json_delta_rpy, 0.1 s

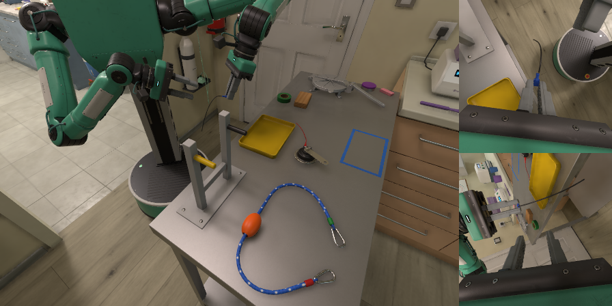R 417 242 171, -1 90 -43, 0 -43 -90, 36. L 458 361 163, 6 -36 -93, -99 -14 -1, 9. Camera 1074 245 505, -71 13 -70, 20 98 -2

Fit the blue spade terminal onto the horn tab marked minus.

{"right": {"position": {"x": 0.8, "y": 7.5, "z": -3.3}}, "left": {"position": {"x": -5.2, "y": -14.7, "z": -3.8}, "rotation": {"roll": -0.8, "pitch": -0.1, "yaw": -1.9}, "grip": 0.00}}
